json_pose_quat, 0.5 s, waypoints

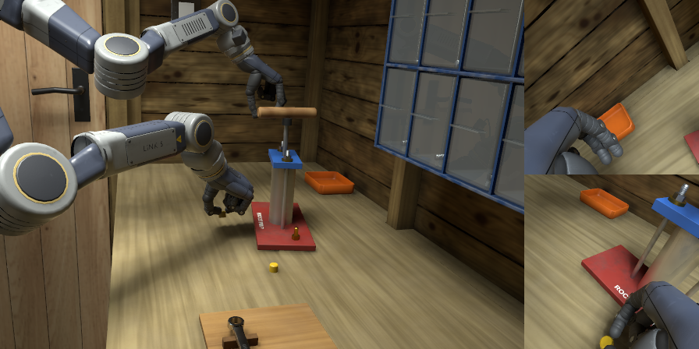R 514 85 28, -12 28 -95, 93 36 -1, 3, tips 18 34 106, 18 57 108, 6 45 63, -10 42 56, -22 42 51. L 621 279 213, -1 0 -100, -100 -8 1, 26, tips 15 -26 124, 24 -67 126, 6 -67 125, -10 -40 66, -22 -39 59. Base. Camera 429 -817 377, 17 95 -27, 99 -16 5
{"right": {"position": [0.514, 0.085, 0.028], "rotation": [0.131, -0.558, -0.815, -0.081], "gripper": 0.003, "thumb": [0.018, 0.034, 0.106], "index": [0.018, 0.057, 0.108], "middle": [0.006, 0.045, 0.063], "ring": [-0.010, 0.042, 0.056], "little": [-0.022, 0.042, 0.051]}, "left": {"position": [0.621, 0.279, 0.213], "rotation": [0.002, 0.736, -0.677, -0.002], "gripper": 0.026, "thumb": [0.015, -0.026, 0.124], "index": [0.024, -0.067, 0.126], "middle": [0.006, -0.067, 0.125], "ring": [-0.010, -0.040, 0.066], "little": [-0.022, -0.039, 0.059]}, "base": [0.000, 0.000, 0.000]}

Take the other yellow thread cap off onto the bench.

{"right": {"position": [0.514, 0.111, 0.024], "rotation": [0.180, -0.540, -0.814, -0.119], "gripper": 0.000, "thumb": [0.018, 0.039, 0.103], "index": [0.019, 0.052, 0.105], "middle": [0.006, 0.044, 0.063], "ring": [-0.010, 0.042, 0.057], "little": [-0.021, 0.042, 0.051]}, "left": {"thumb": [0.015, -0.027, 0.124], "index": [0.024, -0.067, 0.125], "ring": [-0.010, -0.040, 0.065], "little": [-0.021, -0.039, 0.059]}}
